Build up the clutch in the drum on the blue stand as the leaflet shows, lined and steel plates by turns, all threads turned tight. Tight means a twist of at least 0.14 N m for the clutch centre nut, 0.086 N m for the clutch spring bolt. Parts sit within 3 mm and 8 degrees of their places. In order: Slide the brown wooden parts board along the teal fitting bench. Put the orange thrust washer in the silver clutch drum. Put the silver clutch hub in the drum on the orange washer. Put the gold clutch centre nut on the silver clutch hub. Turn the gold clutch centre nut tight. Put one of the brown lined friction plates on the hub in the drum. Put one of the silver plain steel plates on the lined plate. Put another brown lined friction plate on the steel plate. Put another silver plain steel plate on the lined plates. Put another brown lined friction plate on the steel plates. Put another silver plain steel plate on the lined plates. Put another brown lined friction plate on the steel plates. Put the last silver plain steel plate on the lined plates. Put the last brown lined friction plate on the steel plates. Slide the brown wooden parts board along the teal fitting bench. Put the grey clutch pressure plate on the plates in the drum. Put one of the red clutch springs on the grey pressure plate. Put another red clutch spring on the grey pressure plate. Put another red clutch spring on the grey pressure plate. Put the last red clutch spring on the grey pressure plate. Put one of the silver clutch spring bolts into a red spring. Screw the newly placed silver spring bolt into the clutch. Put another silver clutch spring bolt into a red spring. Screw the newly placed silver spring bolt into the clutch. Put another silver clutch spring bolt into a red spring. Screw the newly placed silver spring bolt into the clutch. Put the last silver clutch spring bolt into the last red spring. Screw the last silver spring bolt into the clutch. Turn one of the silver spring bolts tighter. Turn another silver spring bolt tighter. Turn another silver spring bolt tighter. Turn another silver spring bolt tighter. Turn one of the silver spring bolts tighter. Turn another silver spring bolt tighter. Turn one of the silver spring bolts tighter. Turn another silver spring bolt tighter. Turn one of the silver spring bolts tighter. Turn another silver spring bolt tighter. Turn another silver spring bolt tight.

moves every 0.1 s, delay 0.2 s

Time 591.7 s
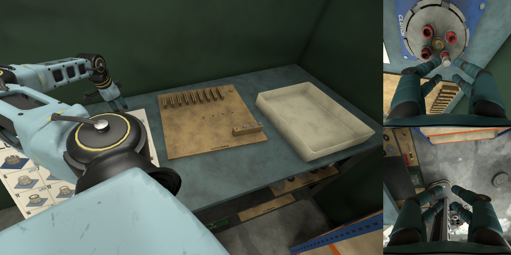C549 R616591227500600500525500403015t519484631i519515631m481516631r481484631e597549154 L423629395504598520429488569021t519519631i519482631m481482631r481518631e411548314 E558549

L489499502501416500500t500496500i500505500m500504500r500496500e512494521
L489499499501416500500e512497520
L490499497501420500500r500496500e512501520
L493500496500441500500t500496500i500500501m500504500r500496500e510501516
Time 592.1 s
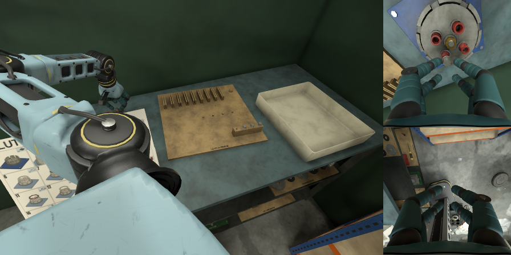C549 R616591227500600500525500403015t519484631i519515631m481516631r481484631e597549154 L420629397487598516401489489018t519517631i519484631m481483631r481517631e414545319 E558549

L496499497500469500500t500496500i500499500r500496500e505502508
L500499499500509501500m500504501r500496501
L505499501500544500500t500497499i500507497m500504498r500495498
L508499501501567500500t500489495i500522491m500517492r500482491e489499482
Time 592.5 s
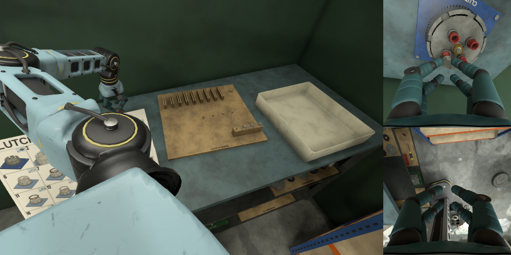C549 R615591227500600500525500403015t519484631i519515631m481516631r481484631e597549153 L417629396480598506424489436012t519513631i519485631m481487631r481512631e416546322 E558549

L510499499501578500500t500481490i500532482m500527483r500472482e488501481
L510499497501581500500t500480489i500533481m500526483r500474483e487506478
L510499495501583500500t500479489r500476484e489509481
L509499493501583500500m500524485e490514482
